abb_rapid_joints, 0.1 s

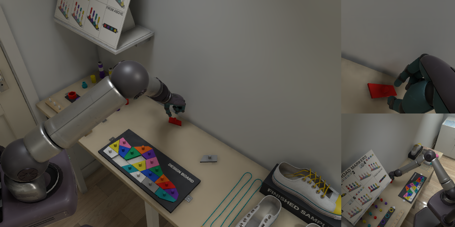R joints 0 62 39 86 81 -33 -93, 625 256 69, -1 0 -100, 99 17 -1, 10, tips 16 29 124, 15 65 126, 7 44 74, -10 40 66, -21 39 60. Torso joints 726. Camera 208 -582 955, 31 65 -69, 90 -43 1
MoveAbsJ [-0.3,61.6,38.7,86.4,81.3,-33.0,-93.0], vmax, fine, tool0;
g_MoveTo 10.0;
Set_thumb [15.5,29.4,124.0];
Set_index [15.3,64.7,125.8];
Set_middle [6.6,44.1,73.7];
Set_ring [-9.7,40.0,65.8];
Set_little [-21.1,38.7,60.0];
Set_torso [726.4];

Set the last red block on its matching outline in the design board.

MoveAbsJ [-1.8,64.7,37.5,83.2,79.2,-32.5,-92.0], vmax, fine, tool0;
g_MoveTo 10.1;
Set_thumb [15.5,29.0,124.5];
Set_index [15.2,64.5,125.7];
Set_middle [6.5,44.1,73.8];
Set_ring [-9.8,40.2,65.3];
Set_little [-21.0,39.2,59.6];
